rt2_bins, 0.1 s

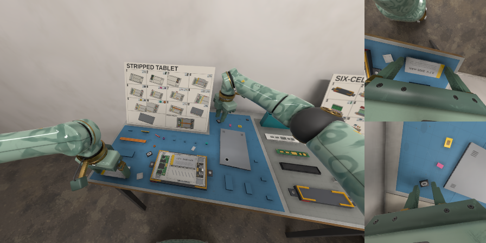R 648 -199 855, 1 -1 -100, -93 -36 -1, 31. L 368 253 847, 0 0 -100, 15 99 0, 105. Base. Head 0 45. Camera 184 0 1290, 71 0 -71, 0 -100 0

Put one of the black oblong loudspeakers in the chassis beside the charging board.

0 128 128 128 128 128 128 184 128 128 127 128 128 128 11 128 128 128 128 128
